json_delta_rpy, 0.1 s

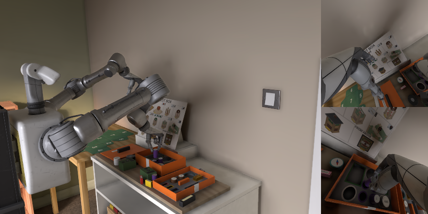R 639 20 113, 0 0 -100, 98 -20 0, 10, tips 16 32 134, 17 68 135, 7 49 68, -12 47 60. L 648 189 388, 0 0 -100, -100 0 0, 104, tips 9 10 133, 25 -112 135, 6 -113 135, -11 -113 131. Base. Camera -211 -1167 665, 59 78 -21, 79 -61 -4

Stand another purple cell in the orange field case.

{"right": {"position": {"x": 0.0, "y": -0.3, "z": -3.4}, "grip": 0.00}, "left": {"position": {"x": 0.0, "y": -0.3, "z": 0.1}}}
